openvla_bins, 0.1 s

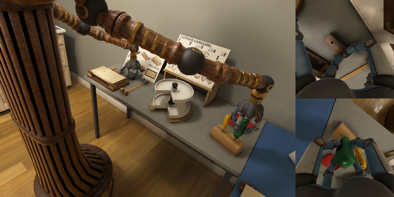R 523 158 1051, -9 81 58, -57 -52 64, 40, tips 0 -31 179, 31 0 180, 0 28 179, -28 -1 180. L -140 -191 1718, -9 81 58, 64 -40 66, 20, tips 0 20 163, 146 0 158, 0 -20 163, -146 0 158. Base. Camera 866, 9 -81 -58

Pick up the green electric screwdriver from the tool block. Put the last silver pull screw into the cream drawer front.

128 128 128 128 128 128 28 128 131 126 124 128 125 128 123 125 132 128 125 128 128 128 128 128 128 22 128 125 128 128 128 128 128 131 128 128 128 128 128 128 128
